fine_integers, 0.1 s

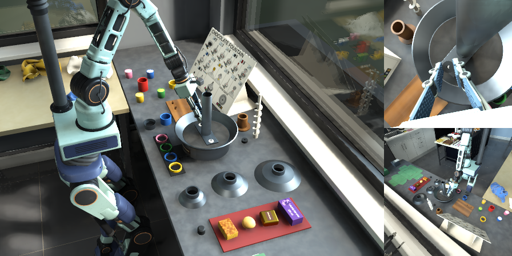R 477 29 888, 33 -25 -91, -59 -81 1, 25. Base. Camera -76 -1336 1971, 28 74 -62, 94 -35 0
47727,2857,88800,27958,-9103,6094,2487,0,0,0

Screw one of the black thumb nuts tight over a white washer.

47633,2892,88700,27953,-9110,6088,0,-2,20,0
